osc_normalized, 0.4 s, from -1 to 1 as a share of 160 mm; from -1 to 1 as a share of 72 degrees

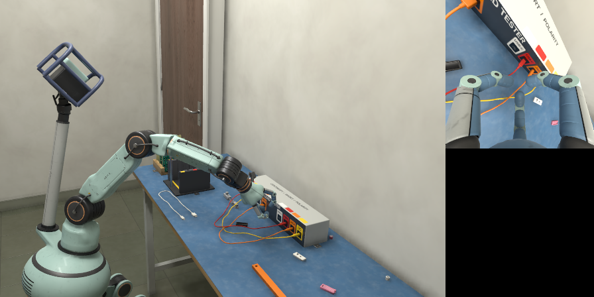R 481 -534 910, 62 -22 -75, -1 -96 27, 24, tips 0 -20 133, 17 10 133, -18 10 133. Base. Camera -594 -1482 1669, 62 71 -34, 75 -66 2

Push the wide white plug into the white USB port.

[-0.196, 0.428, 0.098, 0.175, 0.330, -0.183, 0.67, 0.000, 0.000, 0.000, 0.000, 0.000, 0.000, 0.000, 0.000, 0.000, 0.000, 0.000, 0.000]
